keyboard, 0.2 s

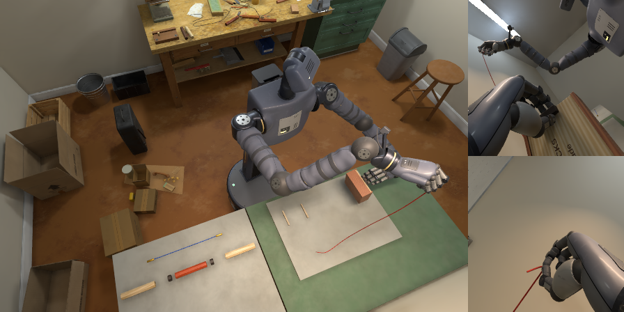R 577 681 287, 65 64 -41, 54 -77 -34, 0, tips 17 41 107, 19 51 108, 6 45 63, -10 43 56, -22 42 51. L 650 1138 529, -86 39 -33, 39 92 5, 8, tips 16 -35 123, 22 -59 125, 4 -58 125, -13 -56 121, -28 -55 109. Base. Camera 2170, 0 87 50, 100 0 0

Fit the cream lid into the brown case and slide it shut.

R> d25 f30 w16 i1 q2 j1 L> x8
